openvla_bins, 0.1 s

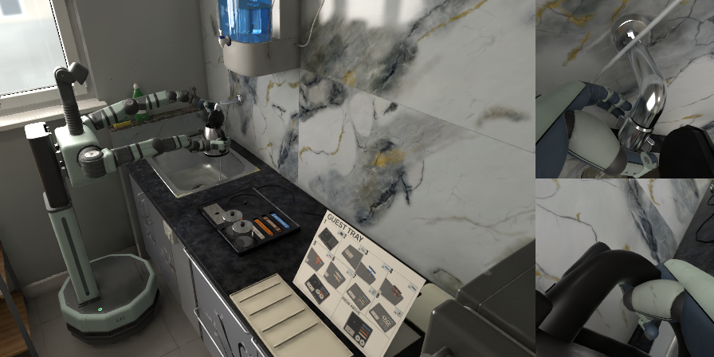R -205 -216 2303, 69 -39 61, 72 35 -60, 0, tips 27 68 75, 18 34 66, 4 33 54, -7 23 65. L -289 -370 2332, 60 65 -47, -71 14 -69, 55, tips 13 -6 104, 20 -73 106, 5 -73 105, -8 -34 56. Base. Camera 1928, -3 -86 -50

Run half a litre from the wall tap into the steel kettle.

128 128 128 128 128 128 0 128 128 128 128 128 127 128 128 128 128 128 128 128 128 128 128 128 128 148 128 126 128 128 130 128 128 130 128 128 128 128 128 128 128
